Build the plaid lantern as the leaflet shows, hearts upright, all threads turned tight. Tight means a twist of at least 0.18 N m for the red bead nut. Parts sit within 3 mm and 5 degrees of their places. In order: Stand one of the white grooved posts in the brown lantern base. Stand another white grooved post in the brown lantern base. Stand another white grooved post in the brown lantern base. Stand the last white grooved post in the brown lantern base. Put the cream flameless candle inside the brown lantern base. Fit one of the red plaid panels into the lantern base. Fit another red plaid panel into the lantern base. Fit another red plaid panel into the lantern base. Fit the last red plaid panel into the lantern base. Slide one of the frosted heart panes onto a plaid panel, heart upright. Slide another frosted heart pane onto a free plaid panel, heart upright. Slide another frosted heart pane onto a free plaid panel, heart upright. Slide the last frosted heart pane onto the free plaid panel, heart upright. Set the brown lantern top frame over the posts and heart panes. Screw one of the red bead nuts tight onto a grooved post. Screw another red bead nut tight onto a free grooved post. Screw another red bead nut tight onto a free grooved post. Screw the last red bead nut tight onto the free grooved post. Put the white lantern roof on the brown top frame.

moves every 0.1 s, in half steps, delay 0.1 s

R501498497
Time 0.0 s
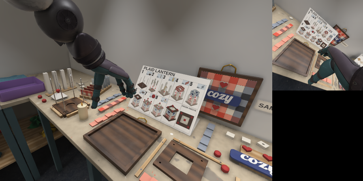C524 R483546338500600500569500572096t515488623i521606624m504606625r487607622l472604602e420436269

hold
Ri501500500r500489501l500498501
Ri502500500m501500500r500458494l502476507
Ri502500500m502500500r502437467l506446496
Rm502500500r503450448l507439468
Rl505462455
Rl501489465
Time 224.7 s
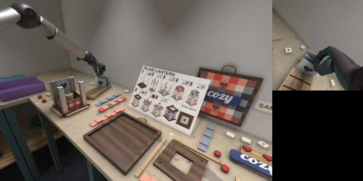C524 R430582507507598520531479593013t515533625i524560625m506561625r490540566l479539560e380489408

R523496571
R513498553
R506498532
R504498517
R503498508
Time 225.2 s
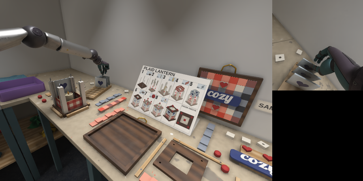C524 R434582520507598520531479593013t515533625i524560625m506561625r490540566l479539560e380509413

R501498502500500500500
R502498499
hold
hold
hold
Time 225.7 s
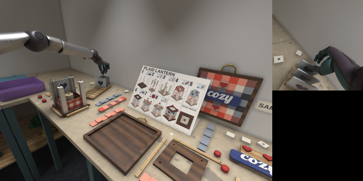C524 R434582522507598519531479593013t515533625i524560625m506561625r490540566l479539560e381513412

hold
hold
hold
hold
R498496494
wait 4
R499510496
R501522494
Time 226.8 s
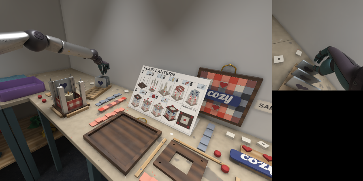C524 R434582522507598520531479593013t515533625i524560625m506561625r490540566l479539560e380512412

R501532494
R499536496
R498530497
R498524497
R499514496
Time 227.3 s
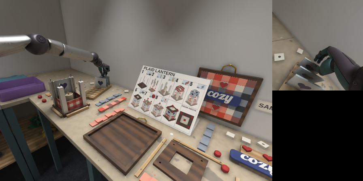C524 R434588522507598519531479593013t515533625i524560625m506561625r490540566l479539560e382517412

hold
hold
hold
hold
Rt500506500i500495500m500495500
hold
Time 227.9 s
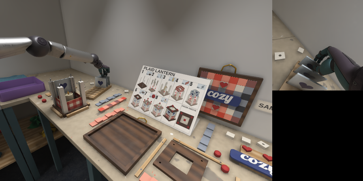C524 R434590522507598520531479593012t515533625i524560625m506561625r490540566l479539560e382519412

Rt500506500i500495500m500495500
Rt500506500i500495500m500495500
R499494496t500504500i500495500m500495500
R499488496t500506498i499498499m500498499l500500499
R499478496t501514494i498495497m500495496r500500498l500500498
